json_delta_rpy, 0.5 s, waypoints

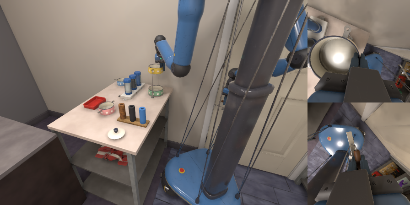R 146 -206 796, 0 0 -100, 26 -96 0, 14. L 486 155 997, 26 -22 -94, -50 -87 7, 8. Base. Camera -513 593 1333, 81 -29 -51, -34 -94 -1

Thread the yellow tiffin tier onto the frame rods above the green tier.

{"right": {"position": {"x": -0.1, "y": -0.1, "z": 0.2}, "grip": 0.00}, "left": {"position": {"x": -0.2, "y": -0.2, "z": -10.1}, "rotation": {"roll": 0.1, "pitch": -0.1, "yaw": 0.0}, "grip": 0.00}, "base": {"forward": 0.0, "left": -0.1, "turn_left": 0.0}}
